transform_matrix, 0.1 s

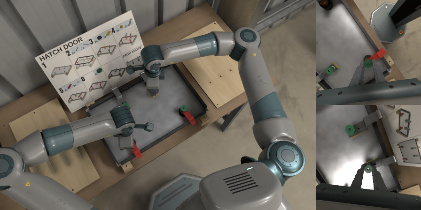R 579 -101 76, 0 0 -100, 84 -54 0, 27. L 434 99 91, 0 -1 -100, -89 46 0, 27. Base. Camera 139 155 1169, 31 -20 -93, -53 -85 0
right matrix: 0.537 0.844 -0.003 0.579 0.844 -0.537 0.001 -0.101 0.000 -0.003 -1.000 0.076; gripper: 0.027
left matrix: -0.456 -0.890 -0.002 0.434 -0.890 0.456 -0.005 0.099 0.005 -0.001 -1.000 0.091; gripper: 0.027
base: 0.000 0.000 0.000

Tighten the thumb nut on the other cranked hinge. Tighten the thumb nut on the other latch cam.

right matrix: 0.891 0.455 -0.003 0.579 0.455 -0.891 0.003 -0.101 -0.001 -0.004 -1.000 0.076; gripper: 0.001
left matrix: -0.844 -0.536 -0.005 0.434 -0.536 0.844 -0.004 0.099 0.006 0.000 -1.000 0.091; gripper: 0.001
